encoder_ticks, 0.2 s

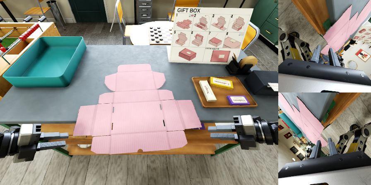R joints 74 91 -124 111 -24 34 -10, 286 -280 885, 23 77 -60, -46 -46 -76, 24. L joints 74 98 -126 119 -30 27 -4, 258 276 887, 29 -72 -63, 53 -43 73, 28. Torso joints 480. Base. Head 0 52. Camera 115 0 1346, 62 0 -78, 0 -100 0
2895,3086,641,3313,1771,2435,1939,24,2890,3161,616,3403,1710,2353,1997,28,480,0,0,2048,2048,2636

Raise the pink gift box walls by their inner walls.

2853,3057,596,3246,2051,2489,1627,24,2982,3144,449,3333,2014,2413,1643,28,480,0,0,2048,2048,2635
